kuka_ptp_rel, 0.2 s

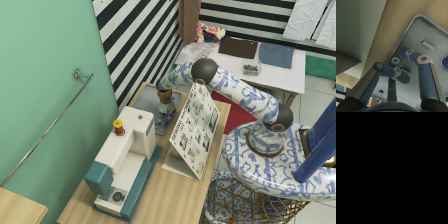R joints 5 56 -24 92 28 44 -27, 503 -182 24, -10 3 -99, 96 -26 -10, 38, tips 0 29 102, 23 13 146, -23 13 147. Torso joints 583. Base. Camera 391 650 1102, 9 -63 -77, -99 -13 -1

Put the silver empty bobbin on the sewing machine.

PTP_REL {A1 0.20, A2 0.66, A3 0.28, A4 -0.27, A5 0.16, A6 -0.42, A7 -0.05}
GRIP(38.6)
